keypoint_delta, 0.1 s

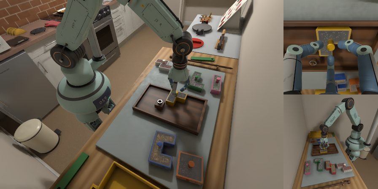R 134 508 482, 1 100 0, 53 0 -85, 36, tips 0 -26 146, 22 13 147, -23 13 147. Base. Camera 609, -7 74 67, 100 10 0

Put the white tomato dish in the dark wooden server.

R498486518499499505502499496t500500500i500500500m500500500 B500500500
